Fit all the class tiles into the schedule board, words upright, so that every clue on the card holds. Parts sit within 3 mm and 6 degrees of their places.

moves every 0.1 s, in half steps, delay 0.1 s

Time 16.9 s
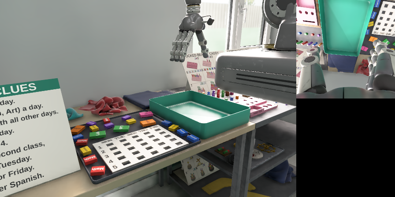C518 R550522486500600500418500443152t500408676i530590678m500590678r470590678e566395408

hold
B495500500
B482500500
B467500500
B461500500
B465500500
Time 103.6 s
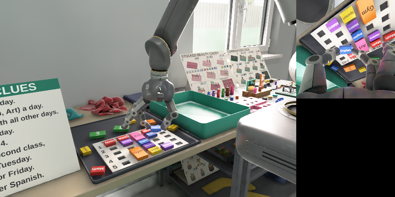C518 R504578422492599506401491511035t500470676i530611667m500528678r470611667e558432380

R461500483503580502500
R459500484504580501500
R457500485504582501500
R456500482503586500500
R455500481504592498500
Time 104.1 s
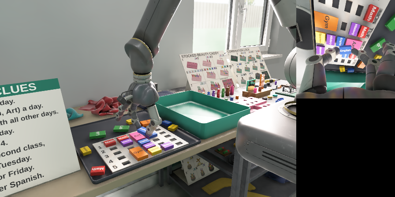C518 R493578418499599513438489578035t500470676i530611667m500528678r470611667e546436367

R452500481504596498500
R449500481504598498500
R449500484504598498500
R451500482502598497500e439562458
R451502482502596497500e441564468
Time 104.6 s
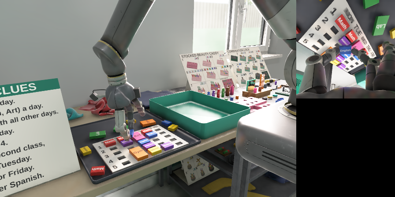C518 R479578413513599510525487596035t500470676i530611667m500528678r470611667e530448353

R451502482502594497500
R458502486500584497500
R466504489498572499500
R476504495498550499500
R485504496500530500500
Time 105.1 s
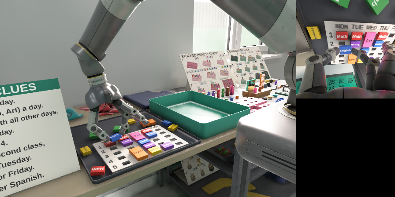C518 R468578408520598497586484549035t500470676i530611667m500528678r470611667e517463348

R494504498500514500500
hold
hold
hold
R500516500500496500500
R500530500500494500500
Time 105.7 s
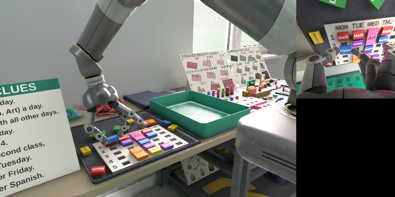C518 R467579408520598496590484541035t500470676i530611667m500528678r470611667e515466348

R500530500
R502520501500498500500
R500510500
R497504500
R497502500502500501500
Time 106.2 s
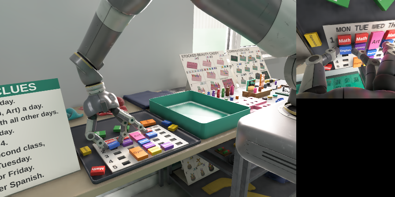C518 R467585408520598496589484543035t500470676i530611667m500528678r470611667e513469349

R497500500505500504500t500502500i500499501m500496499
R500500497511498508500t500501500i500500501m500499500
R504502495517498511500t500499500i500500499m500501500
R505500494512500507500t500497500i500500499m500502500
Ri500500499
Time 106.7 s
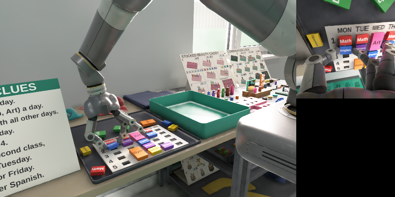C518 R466586407515599504589485543035t500470676i530611668m500529678r470611667e515467344

Ri500503498m500502500r500502498
Ri500507496r500508495
Rt500499500i500507496
Ri500507495r500507495
R502498501
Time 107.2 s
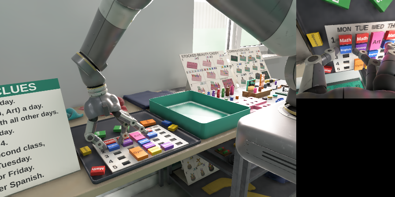C518 R466586407514599505589485543040t500467676i530617663m500531678r470618663e516467342

R502488501500498500500r500502498
R501476506500494500500i500503498r500502498
R503474530499476502500i500503497r500503497
R506480562498454503500r500503497
R508490592495432506500i500502498r500503498
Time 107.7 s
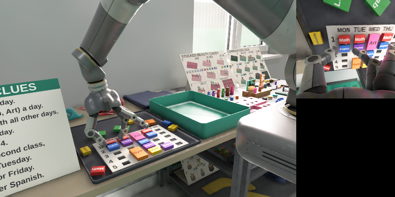C518 R467582410513599506585486550041t500467676i530622659m500531678r470622659e517464344

R509496607494416508500
R511500611492412507500
R511502611492414504500e513494608
R505502592494430505500e512502590
R506504565495452504500
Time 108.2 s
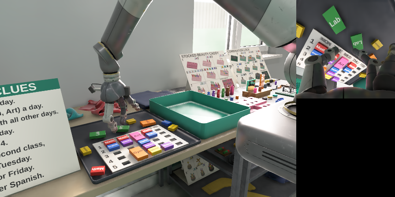C518 R469581438503600506527493596041t500467676i530624657m500531678r470625657e521458370

R503502535498472503500
hold
hold
R501500498
hold
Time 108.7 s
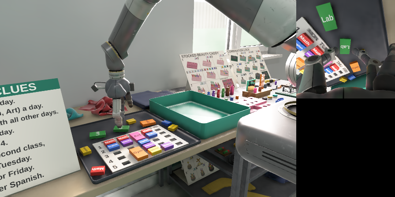C518 R469581447500600504503496600041t500467676i530624657m500531678r470625657e522459380

hold
R500520500
R500538500501500498500
R502536501
R500520500t500503500m500495500
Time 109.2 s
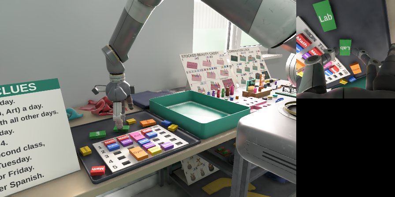C518 R470585447500600504503496600041t500467676i530624657m500531678r470624657e521461380

R500508500t500504500
Rt500501500m500495500
Rt500498500m500499500
Rt500502500i500498502m500495499r500499501
Ri500494505r500496503
Ri500493506r500495505
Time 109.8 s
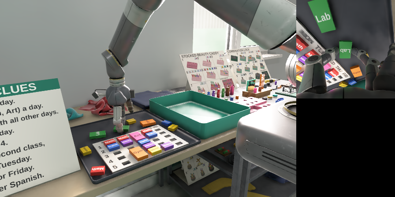C518 R469588447500600505503495600036t500468676i530624657m500527678r470624657e520463381

R500496500t500504499i500492506m500495498r500495504
R500474500i500492506r500493505
R503452500500496500500r500494505
R509448492500486500500i500496503m500496499r500494505
R518460486500474497500
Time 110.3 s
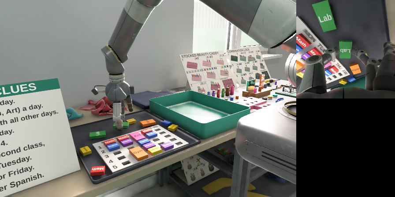C518 R469583447500600505502495600034t500469676i530613666m500526678r470616664e522460380

R529478475501454496500r500499500
R541494466504434495500i500499501m500495499r500503498
R551500459505420496500r500502498
R557500455507412498500r500499500
R558498454507408498500r500501499
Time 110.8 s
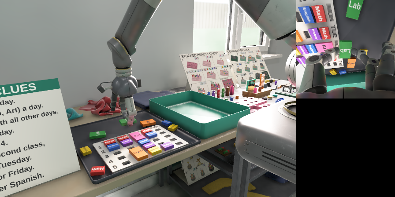C518 R479578440500600508453493588034t500469676i530611668m500527678r470616665e532448378

R558498454507408498500
R558500454507410500500
R558500454506410502500
R558498454506410502500
R555500457505414504500
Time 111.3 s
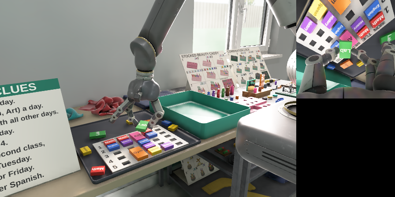C518 R494577427490599511402488518034t500469676i530611668m500527678r470613667e552435378

R549502462503424502500
R541502469502436504500
R530504477500454503500
R520504487499472502500
R508504493499486502500
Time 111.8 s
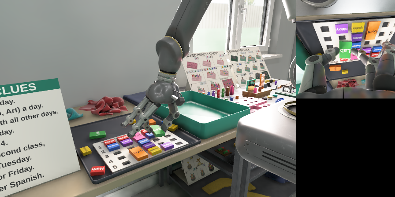C518 R507578417481598506413486453034t500469676i530611668m500527678r470613666e567429382

R502502497500496500500
R500500500
hold
R500502500
R502514501
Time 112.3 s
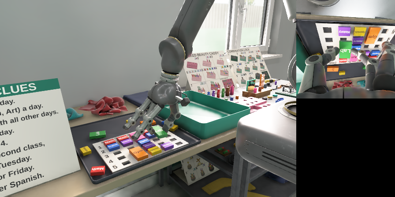C518 R508578416480598505416485448034t500469676i530611668m500527678r470613666e569429383

R502528501
R500528503
R502520501
R503510500
R503506500
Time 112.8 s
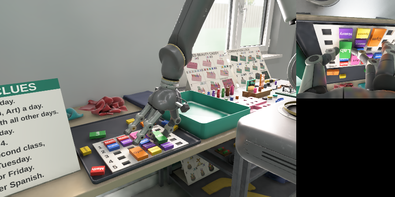C518 R508584417480598505416485448034t500469676i530611668m500527678r470613666e565432386

R503502500498500499500
R503502500495500496500t500502499m500496499r500503498e496502502
R500502503489498494500t500501500m500499500r500501499e490508513
R498504506483498489500t500499500m500501500r500499500
R498502506486498492500t500498500m500502500r500499501
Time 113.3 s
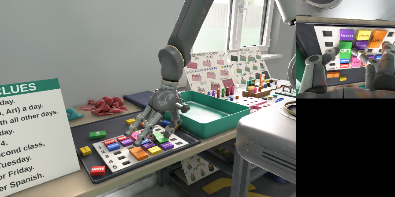C518 R508585416482598500416485448035t500469676i530611668m500527678r470615666e564433388

R498500503t500497500m500502500r500498502
Rr500497502
Rt500499500i500506495m500503500r500505496
Ri500510492m500502500r500506495
Rt500501500i500511491r500508494
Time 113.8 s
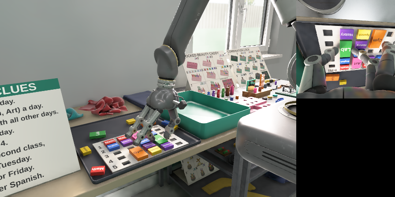C518 R508585417486599494416485448040t500466676i530612667m500530678r470610669e562434391

Ri500508493r500511491
R500488500i500505496
R499476504t500497500i500503498m500503500
R493476530501504498500t500488500i500502499m500512500r500504496
R483482562501506496500t500488500m500512500
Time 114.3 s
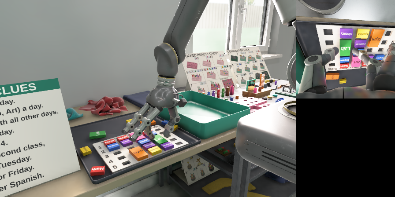C518 R508583418486599494416485448041t500467676i530624657m500531678r470623659e564433390

R473490595502510491500r500502498
R469496620503512490500r500504496
R468502629503512490500
R468504624502512491500
R475504599502510494500r500503497
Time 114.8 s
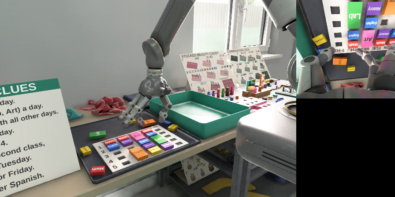C518 R501580444493600497411492456064t500455676i530625657m500543678r470622659e556440399

R483506565504508495500
R491504531
R496500509
hold
Rr500503497
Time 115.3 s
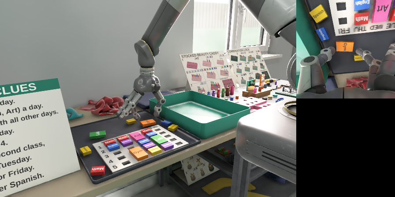C518 R497581460497600498408496461065t500455676i530625657m500543678r470621660e550448406

R501502498
R501518498
R501536498r500503497
R500536500
R500522500t500503500m500496500r500505496
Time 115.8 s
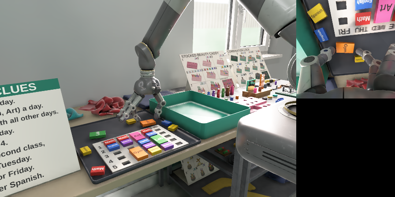C518 R497585460497600498408496461065t500455676i530625657m500543678r470620661e549449407

R500508500t500505500m500495500
Rm500495500
Rt500499500m500494500
Rt500502500m500496499r500502498
Rt500503500i500496503m500495499r500498501
R500502500t500505500i500495505r500497503
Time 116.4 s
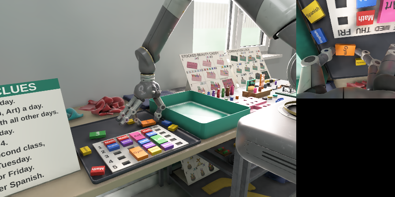C518 R497588460496600499408496461059t500457676i530625657m500539679r470623659e548451409

Ri500495504r500497502
Rt500503499i500493505r500499501
R501488498i500494505r500499501
R501464498i500493505m500495499r500496503
R506448489500510503500r500499501
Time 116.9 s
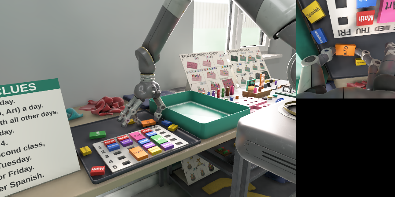C518 R497587460497600499408496461058t500457676i530616664m500539678r470618663e548450408

R517452471502528504500i500498501
R531468446502550504500t500504500i500499501r500499500e523452437
R544484425505570506500r500499500e524450423
R551494413507578508500e526452417
R550498418505574506500t500503500i500499500r500496503e522462421
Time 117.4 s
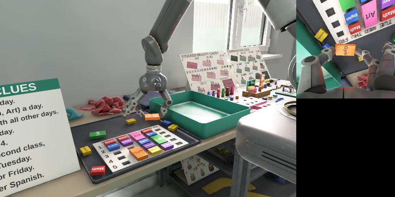C518 R503578449493600503400493496058t500457676i530612667m500539678r470615665e555439394

R544500425505568504500
R539502429506564502500
R533500437506556502500
R530500445504550501500
R528502451506548499500
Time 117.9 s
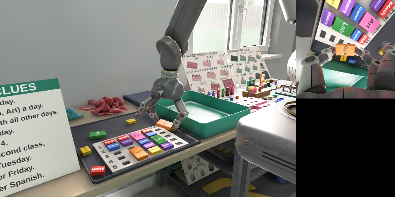C518 R515577429492599514419486556058t500457676i530610668m500539678r470611668e560430374

R526504452506544499500
R524504455506538499500
R520504467503532500500
R511502483501518498500
hold
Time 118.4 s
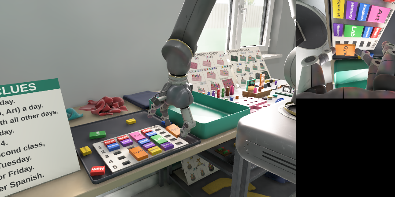C518 R522578417498598520447482583058t500457676i530611667m500539678r470611668e562429363

hold
hold
R500518497498500499500
R500532497
R500530500
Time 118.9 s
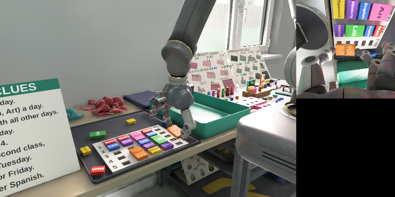C518 R523580416500598520448483584058t500457676i530611667m500539678r470611668e560429362

R501518498499500502500
R501510498
R500504500
R500502497499500502500
R501500496496500502500m500497500
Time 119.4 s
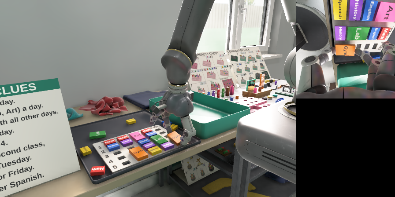C518 R523585416500598519448483584058t500457676i530611667m500539678r470611668e555432364

R502502501489498502500t500501500m500499500
R501506506482498501500t500499500m500501500e502502544
R500506507480500500500t500497500m500501500
R499502504487500500500t500496500m500502500
Rt500498500i500502498m500502500r500502498
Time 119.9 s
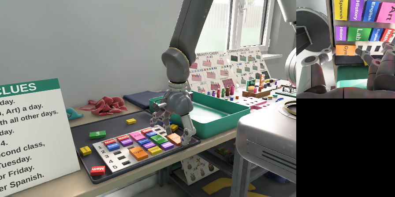C518 R523586416499600508448493585061t500457676i530611667m500541678r470611668e555432372

Ri500507495r500507495
Ri500510493r500510492
Rr500510492
Ri500507495r500507494
R499494502i500505496r500505496
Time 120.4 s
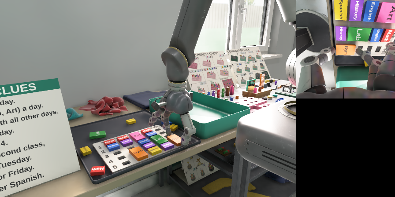C518 R523586416499600506448494585064t500455676i530620661m500542678r470619661e556432373

R500482503
R501472516500494500500t500507500i500501499m500493500
R500474543499484502500t500512500m500488500
R499484574497472500500t500512500m500488500
R500494596496464499500t500512500m500494500
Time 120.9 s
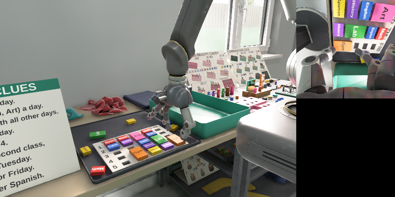C518 R523581420498600506443494582054t500460676i530623658m500537679r470625657e560430374

R501502598496464499500t500504499i500500499m500495499r500498502
R501504581497470500500t500502500i500502498m500498500r500500499
R502504554499478502500t500502499i500502498m500497499r500500499
R502502524t500504499i500501499m500496499r500498502e494508511
Rt500501500i500504497m500499500r500503497
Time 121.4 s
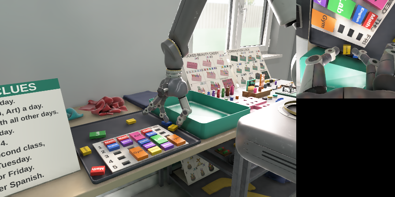C518 R523581443497600502421497562037t500469676i530621660m500529678r470622660e557435389

Rt500502500i500502498m500496500r500503498
Rt500499500i500504496m500500501r500504496
R500508500t500501500
R496526502i500502498
R495538504501500498500
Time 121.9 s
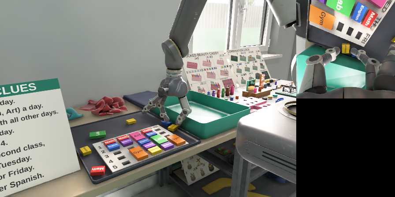C518 R523582443497600502421496561032t500470675i530623658m500526678r470623658e556436388

R498530503
R500516500t500505501m500494500
Rt500509501
R500502500t500504501m500494500
Rt500501499m500498499
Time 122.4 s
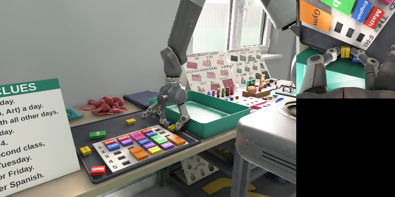C518 R522588444497600503421496561026t500474676i530624657m500523679r470624657e552439392

Rt500502498i500496503m500494497r500496503
Ri500494505m500494498r500494505
Rt500504499i500494505m500494499r500494505
R500490500i500495504r500495504
R500468500i500494505r500494504
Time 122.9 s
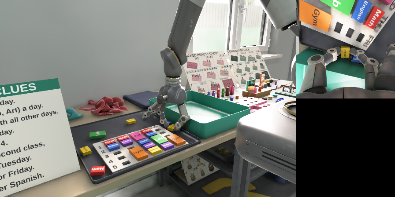C518 R522588444497600503421496561024t500474676i530619661m500522678r470619661e552439392

R498454496500494500500i500494504m500494498r500494504
R491456486502480501500i500494504
R482468474502464501500
R471484458502442501500r500498502
R462496444503422502500
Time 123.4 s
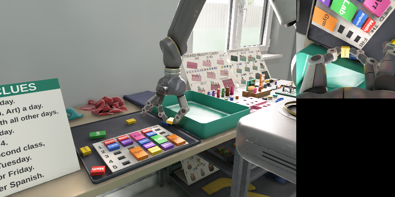C518 R520579441496600503413495548024t500475676i530611667m500522678r470613666e559434386

R456500436505408504500
R452500431504400505500
R449500428502398507500
R449500428500398507500
R452500428498400506500
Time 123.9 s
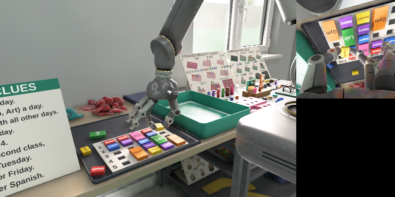C518 R507578423490599501407491463024t500475676i530611667m500522678r470611667e562432384

R450500430498400506500
R449500428497398508500e488510519
R448500430495398506500e480516523
R448502430494398505500e475520529
R450502434494404505500
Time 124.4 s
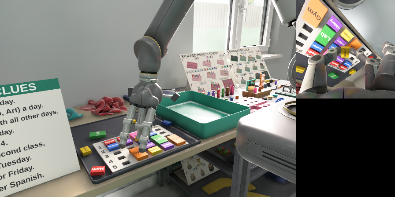C518 R494578403490599489480487403024t500475676i530611667m500522678r470611667e560434389

R458502443493418502500
R467502455494436501500
R477504470496456502500
R488504483496476502500
R496502492
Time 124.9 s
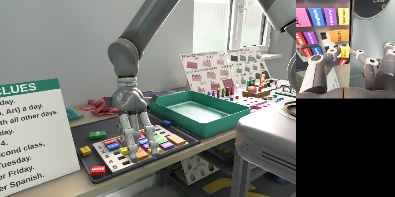C518 R483579388500598480548483414024t500475676i530611667m500522678r470611667e552440395

hold
R500500500
hold
R500506500502498501500
R500520503
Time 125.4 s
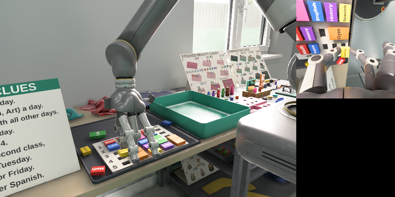C518 R483579387500598479551482416024t500475676i530611667m500522678r470611667e552441396

R500528503
R500526503500498500500
R500516500
R500508500
R502504501
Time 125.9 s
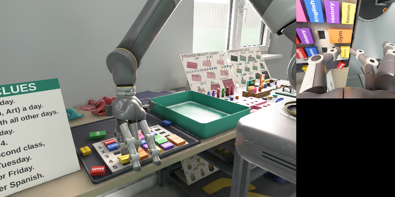C518 R483585388500598480553483417024t500475676i530611667m500522678r470611667e549444398

R502502504501500498500
R500502503508500496500t500502499m500497499
R501506496520500497500t500501500m500499500
R502506491523500500500t500498500m500501500
R500502493514500501500t500496501m500502500
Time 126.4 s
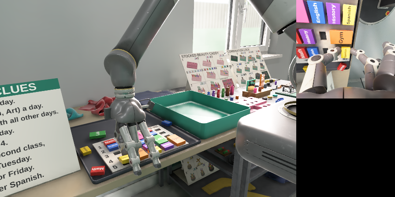C518 R483586388501599489553490416025t500475676i530611667m500523679r470611667e547443394

Rt500496500m500502499
R500500500m500502500
Rt500497500
Rm500501500
Rt500498500
R498494499
